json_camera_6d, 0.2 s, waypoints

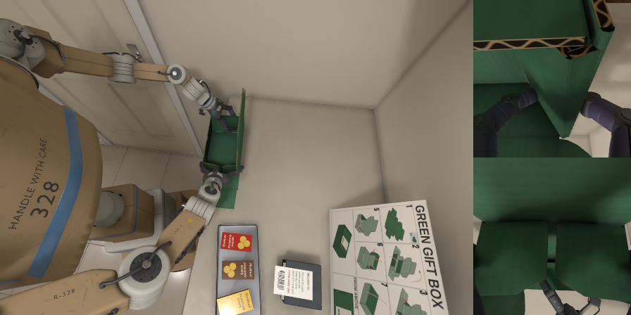R -60 32 863, 12 -40 91, -99 -10 9, 126, tips 0 -83 141, 0 83 141. L -10 -149 930, 62 41 67, 13 -89 43, 31, tips 0 25 145, 0 -22 145. Base. Camera 1670, -4 -41 -91
{"right": {"position": [-0.060, 0.032, 0.863], "rotation": [-0.055, 0.912, 0.407, -0.991, -0.101, 0.091], "gripper": 0.126, "thumb": [0.000, -0.083, 0.141], "index": [0.000, 0.083, 0.141]}, "left": {"position": [-0.010, -0.149, 0.930], "rotation": [-0.776, 0.177, 0.605, 0.132, -0.892, 0.431], "gripper": 0.031, "thumb": [0.000, 0.025, 0.145], "index": [0.000, -0.022, 0.145]}, "base": [0.000, 0.000, 0.000]}

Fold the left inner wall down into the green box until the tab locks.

{"right": {"position": [-0.060, 0.032, 0.863], "rotation": [-0.055, 0.911, 0.408, -0.991, -0.100, 0.089], "gripper": 0.126, "thumb": [0.000, -0.078, 0.143], "index": [0.000, 0.079, 0.143]}, "left": {"position": [-0.008, -0.148, 0.943], "rotation": [-0.764, 0.174, 0.621, 0.123, -0.906, 0.405], "gripper": 0.017, "thumb": [0.000, 0.017, 0.143], "index": [0.000, -0.015, 0.144]}, "base": [0.000, 0.000, 0.000]}
